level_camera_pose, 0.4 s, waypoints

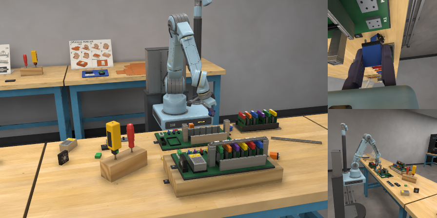R 234 577 1588, 33 94 10, -27 0 96, 27. Base. Camera 686, -1 33 94, 100 2 0
R558644647533594510473500596027 B500500500

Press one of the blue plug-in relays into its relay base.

R553656646557581513478500598001
